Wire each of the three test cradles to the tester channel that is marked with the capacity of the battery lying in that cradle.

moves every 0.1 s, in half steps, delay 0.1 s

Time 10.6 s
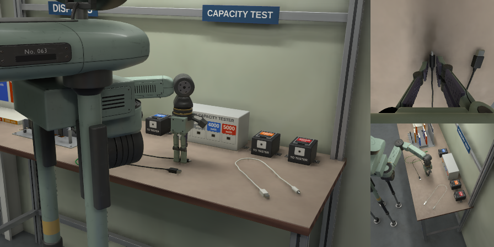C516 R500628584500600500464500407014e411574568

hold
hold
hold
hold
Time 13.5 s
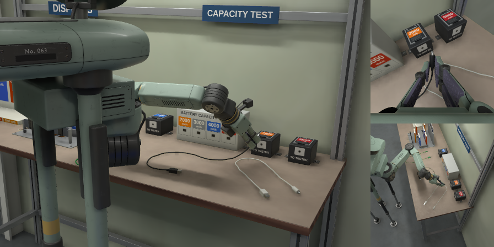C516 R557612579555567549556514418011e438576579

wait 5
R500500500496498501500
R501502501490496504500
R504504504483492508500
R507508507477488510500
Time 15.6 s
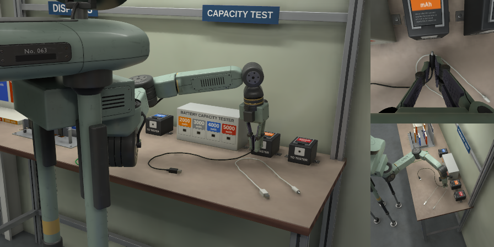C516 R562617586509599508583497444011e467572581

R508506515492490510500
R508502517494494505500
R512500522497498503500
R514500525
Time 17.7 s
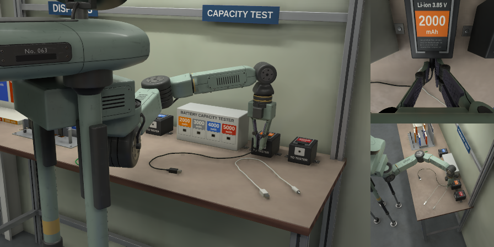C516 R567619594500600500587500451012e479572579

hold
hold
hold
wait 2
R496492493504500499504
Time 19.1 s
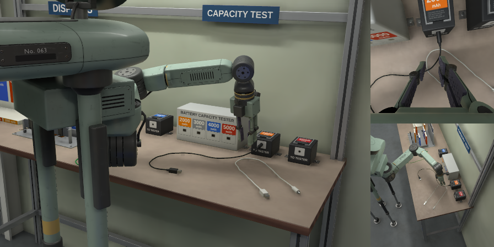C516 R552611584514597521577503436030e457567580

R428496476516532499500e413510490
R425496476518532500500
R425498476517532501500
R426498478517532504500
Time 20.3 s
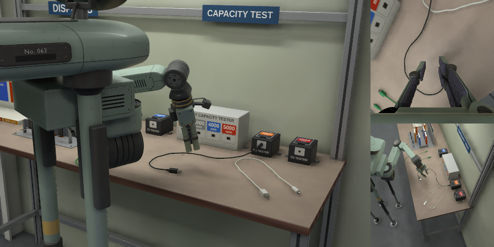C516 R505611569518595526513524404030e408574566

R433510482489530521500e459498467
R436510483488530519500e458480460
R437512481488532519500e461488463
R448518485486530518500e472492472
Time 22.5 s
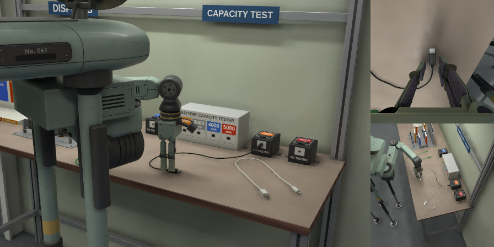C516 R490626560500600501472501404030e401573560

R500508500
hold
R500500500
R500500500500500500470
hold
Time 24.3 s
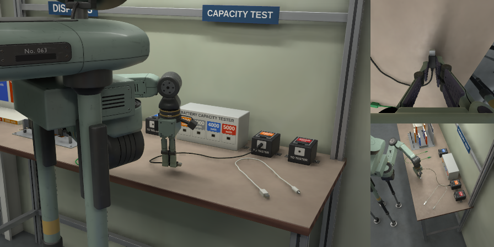C516 R491621561502600508480508402015e400570559

R500468554526474490500
R499480568526472487500
R499486574525472486500
R497490578526474484500
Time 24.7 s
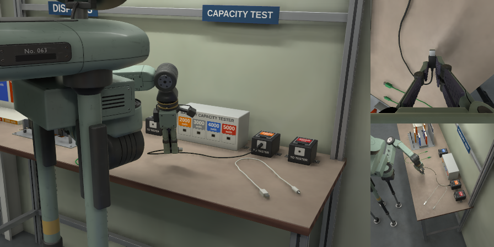C516 R491615573507596526501526403015e397566555

R500494578526474484500
R500494578526474482500
R499494579526474482500
R499494576525476480500
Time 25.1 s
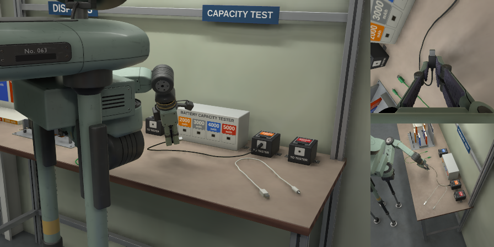C516 R491613590511589545523542412015e395567553

R499494576524478479500
R500496578525478477500
R499496574522480477500
R500496565521482478500
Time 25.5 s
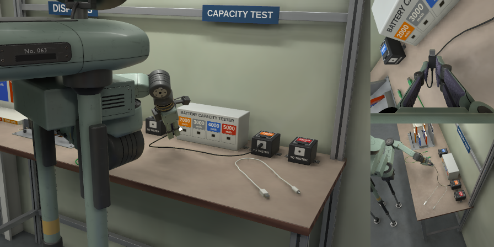C516 R491612606515578561544550425015e393572552

R499496552516486482500
R500498535512490489500
R502500520507494493500
R501500510
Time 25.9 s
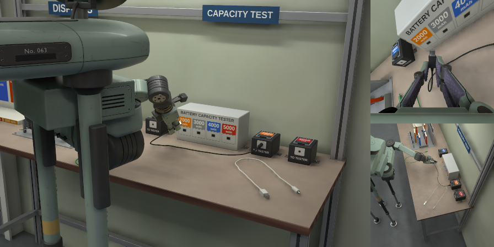C516 R490612616517569570556552435015e392577553

hold
R500500500
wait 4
R501502501496498498500
R501502504490496498500
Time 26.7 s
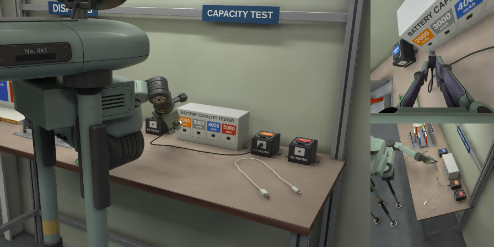C516 R491611617517568571557552436015e392578553

R503504506480492496500
R504506507473488494500
R505508509469486496500
R505510512468484497500
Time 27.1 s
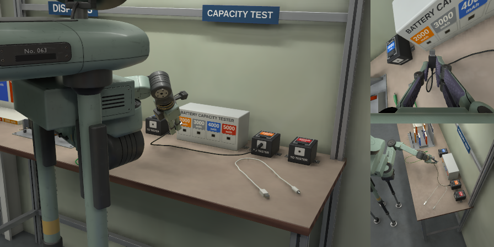C516 R491612618515576563562542434015e395578556

R505510512466482495500
R505510512465482497500
R505510512466482498500
R505510512467480500500
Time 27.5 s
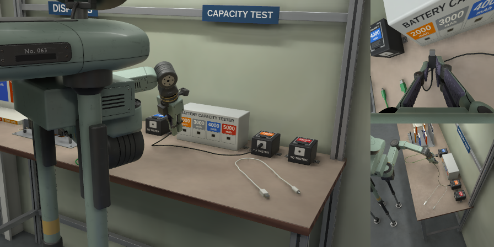C516 R492614620511589543571523434015e402576562

R505510512467480503500
R505510512467480503500
R505510512470480503500
R506510513471480504500
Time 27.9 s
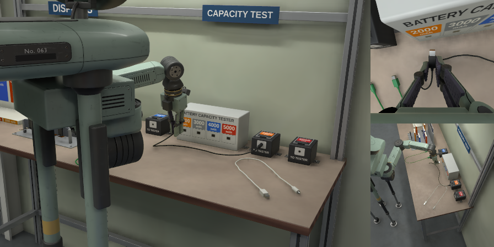C516 R493617622505598521580509440015e412575568

R508508512476484506500
R508506512481488503500
R508504515489492502500
R509502519
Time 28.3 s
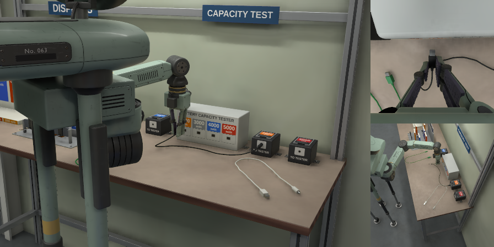C516 R495618625501600504586501450015e421574573

R513502523499498501500
R514500528500500500500
R514500528
R514500528
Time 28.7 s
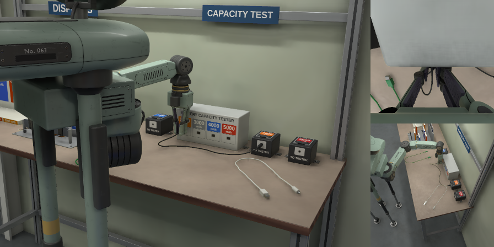C516 R497619630500600500587500451015e427574576

R517500528
R517500528
R513500523
hold
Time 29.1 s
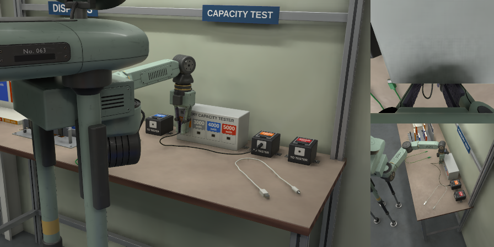C516 R499619632498600498587500451015e431574577

hold
R507500510
R501500499
R500500497
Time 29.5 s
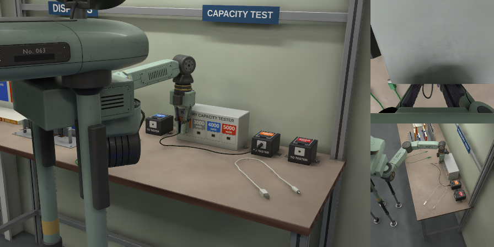C516 R499619632499600498587500450015e431574577

hold
hold
R500498500500498500515
hold
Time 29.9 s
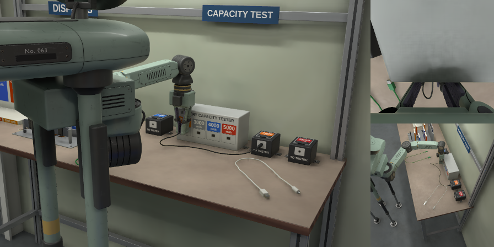C516 R499619632500600500587500451015e429574577

R500498500501500499500
hold
hold
hold
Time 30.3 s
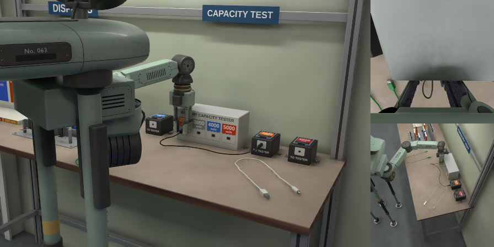C516 R499619632500600501587500451030e429574576

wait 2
R496494493503500497500
R492484485509500495500
R483470475517500492500
R473464467526498490500
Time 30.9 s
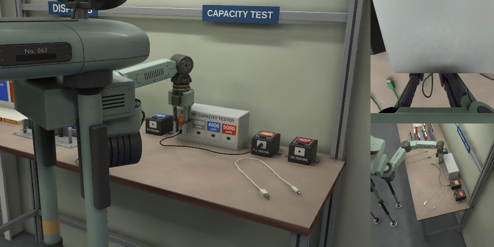C516 R498617631502600504587500451030e426574575

R465470470532498490500e417502456
R457480477536496495500
R454490482537496496500
R453496486537496496500
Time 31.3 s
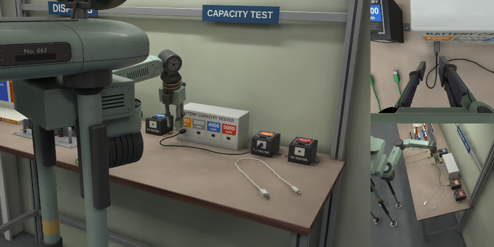C516 R492611625508597523588504453030e409573566

R452498489536494498500
R455498489534494499500
R457500488530496500500
R457500488523496498500
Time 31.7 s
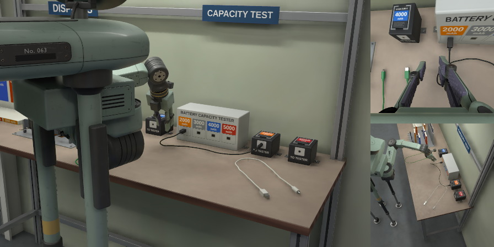C516 R481610622508585551590516460030e395575555

R455502489
R455504492500496500500
R454506493486496502500
R455508495473496503500
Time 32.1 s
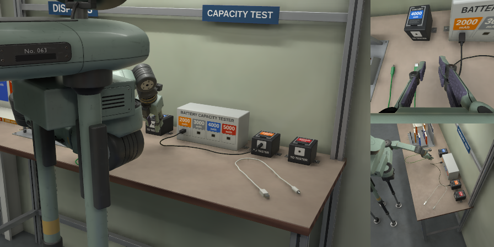C516 R471611620507580560591519464030e387578546

R455510495466496504500
R455512495463496504500
R455512495463496504500
R458512495463496504500
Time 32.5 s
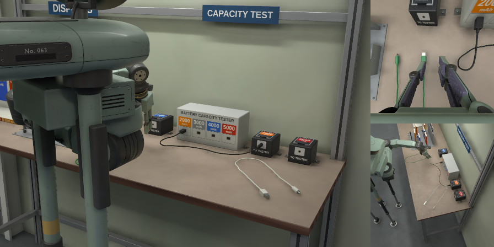C516 R462613619504591541592513463030e386576545

R462518497462496505500
R469524498463496504500
R479528500469496501500
R487528501476496500500
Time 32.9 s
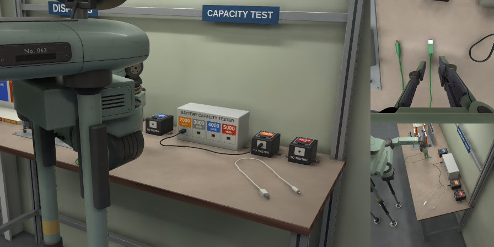C516 R454616618500599514593505463030e389574549

R494522500483498502500
R500514500490500501500e509494510
R501506501e504488502
R500502500499500499500
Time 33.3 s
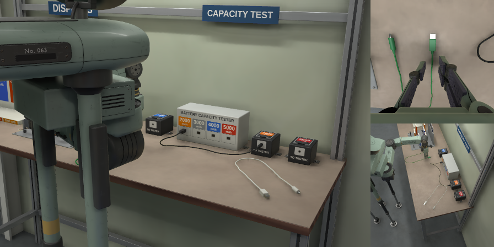C516 R452621618500600500593500464030e392575552

hold
hold
hold
R502502509
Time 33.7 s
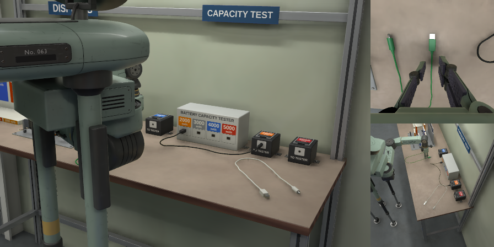C516 R452621618501600500593499464030e392574552

R506506519501502501500
R510512529501504501500
R512518535501504501500
R510524526
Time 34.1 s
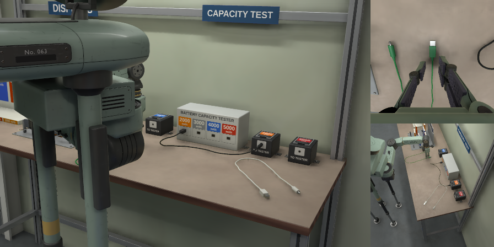C516 R453623622500600500593500463030e394575554

R505526514500502500500
R501522504
R501516501
hold
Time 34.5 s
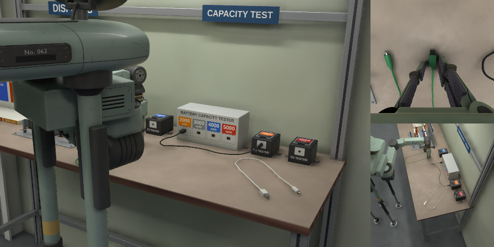C516 R455628626500600500592500461030e397577557

hold
R500500500500500500470
hold
hold
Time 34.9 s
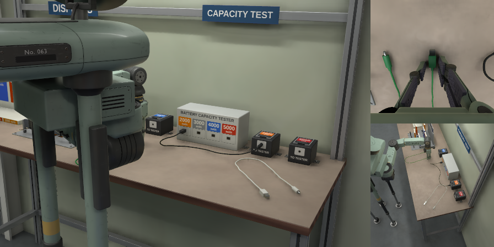C516 R455629626500600500592500461026e397577557

hold
hold
hold
hold
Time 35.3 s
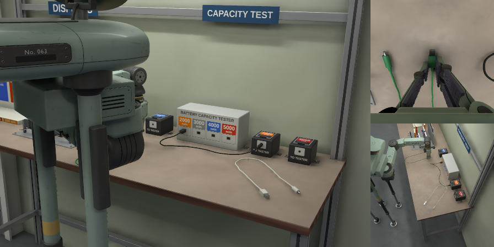C516 R455629626500600500592500461015e397577557

hold
R500488500504500499500
R501472499507500496500
R509456495513502494500
R520446490516502491500
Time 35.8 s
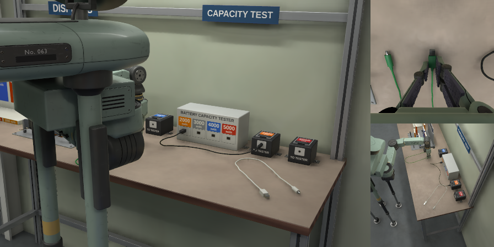C516 R455626626501600503592500461015e396577556

R548450481522502488500
R572462473528502486500
R592476465531504483500
R597486464529504484500
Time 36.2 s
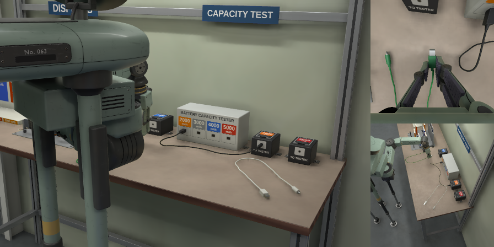C516 R464616622509598519592500460015e392574552

R603492461529502484500e504516507
R604492463529502484500
R602494464531504483500
R601494463531504483500
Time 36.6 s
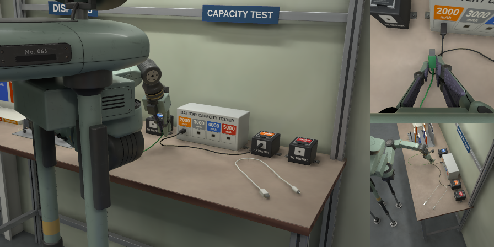C516 R485614614520590539591499458015e393576553

R598494463529502484500
R597494464528502486500
R582494472525502489500
R565496476519502491500
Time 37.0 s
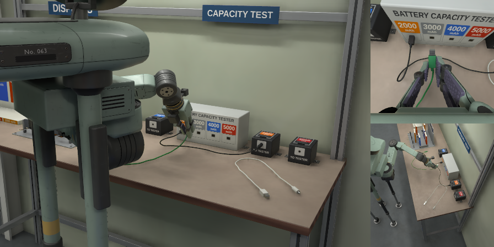C516 R506612606530577557590498456015e399577559

R545496484513502494500
R526498490507502496500
R512500495
R504500499501500499500
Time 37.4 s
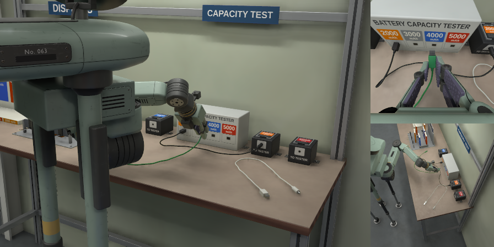C516 R517611602534569564589498455015e406577565

hold
hold
hold
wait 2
R500502503497500503500
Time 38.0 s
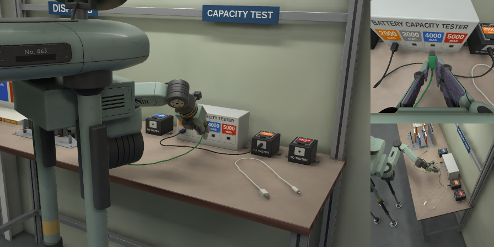C516 R517611602535568565589498455015e406578565

R501504504491500505500
R503506506482500510500
R505508509475502514500
R507510510469502517500
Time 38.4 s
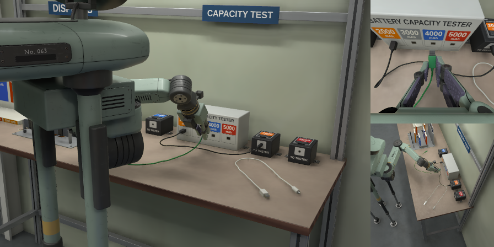C516 R517612603531575558589499455015e408576566

R506510513466502520500
R508510512466502520500
R508510512466502520500
R506512513466502520500
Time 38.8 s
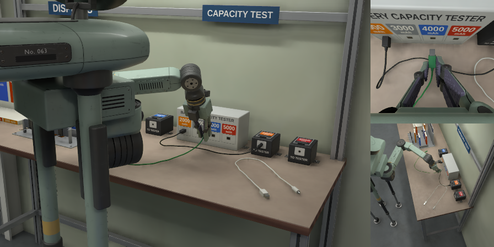C516 R519615605520590538588500453015e417572571

R506512513468502518500
R506514513468502518500
R506512513469502517500
R508510515472500514500
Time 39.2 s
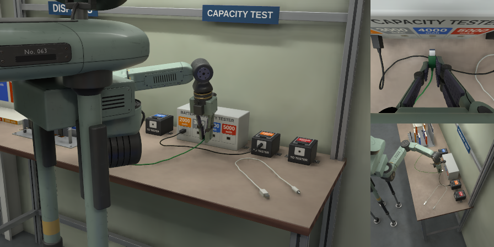C516 R520617608509598517588501452015e428570575

R508508515480500510500
R509504516488500508500
R509502519
R513502523499500501500
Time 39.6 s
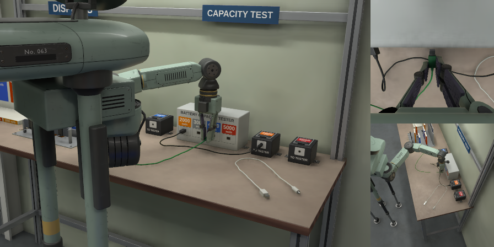C516 R522619611500600501587500451015e438571578

R514500528
R516500529
R514500528
R514500528
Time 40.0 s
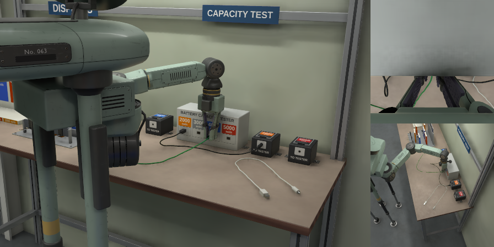C516 R525619616499600499587500451015e443571580

R514500528
R513500523
hold
hold
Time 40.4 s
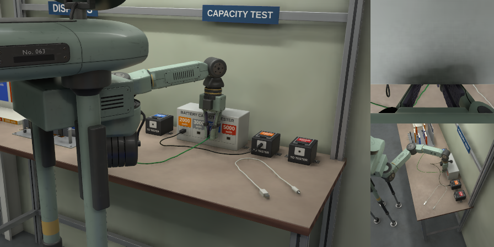C516 R526619617498600497587501450015e447571580

R507500510
R500500500
R499500499
hold
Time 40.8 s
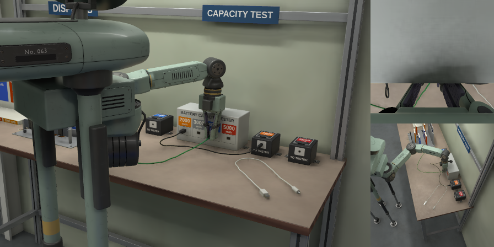C516 R525619617499600499587500451015e445571580

hold
R500498500501500499515
hold
hold
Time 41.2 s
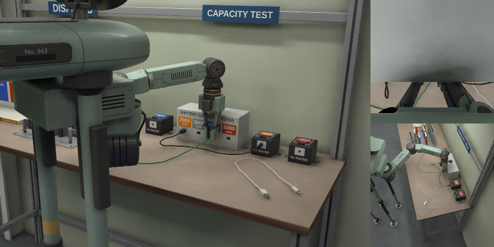C516 R525619617500600500587500451019e444571580

hold
hold
hold
R496494493504500499496
R491484487507500496500
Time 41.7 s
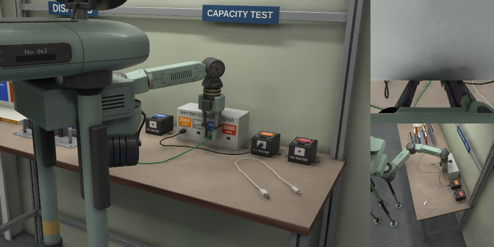C516 R525619617500600500587500451030e444571580

R481472479516498491500
R472466474523496490500
R457472479529494490500
R444480491533492492500e414492467
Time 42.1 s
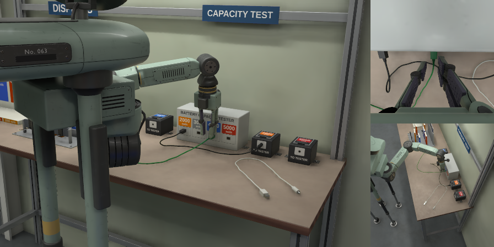C516 R522614613505599512588501452026e434568577

R436490501534488493500
R432494505534486493500
R429498508533486492500
R430498509534488490500
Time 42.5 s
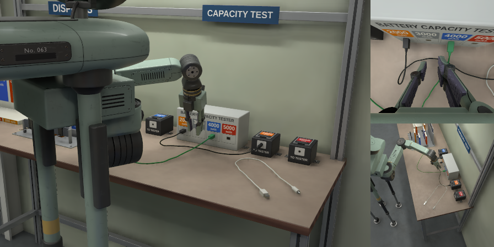C516 R509611612509593537592507460026e416566569

R431500511534488490500
R430500509534488490500
R430500509532488490500
R426500510529488490500
